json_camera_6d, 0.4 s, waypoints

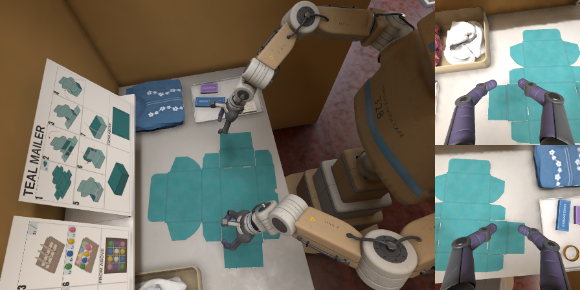R 11 -78 1065, -34 44 83, -3 -89 46, 37, tips 0 -27 146, 0 27 147. L 23 282 881, -50 41 76, -3 -89 46, 37, tips 0 27 146, 0 -27 147. Base. Camera 1942, -9 -45 -89
{"right": {"position": [0.011, -0.078, 1.065], "rotation": [-0.939, -0.134, -0.316, -0.027, -0.889, 0.457], "gripper": 0.037, "thumb": [0.000, -0.027, 0.146], "index": [0.000, 0.027, 0.147]}, "left": {"position": [0.023, 0.282, 0.881], "rotation": [-0.865, -0.205, -0.457, -0.031, -0.889, 0.456], "gripper": 0.037, "thumb": [0.000, 0.027, 0.146], "index": [0.000, -0.027, 0.147]}, "base": [0.000, 0.000, 0.000]}

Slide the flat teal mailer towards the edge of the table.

{"right": {"position": [0.007, -0.024, 1.197], "rotation": [-0.939, -0.134, -0.317, -0.027, -0.889, 0.457], "gripper": 0.038, "thumb": [0.000, -0.027, 0.146], "index": [0.000, 0.027, 0.147]}, "left": {"position": [0.019, 0.360, 1.000], "rotation": [-0.865, -0.205, -0.457, -0.031, -0.889, 0.457], "gripper": 0.038, "thumb": [0.000, 0.027, 0.146], "index": [0.000, -0.027, 0.147]}, "base": [0.000, 0.000, 0.000]}
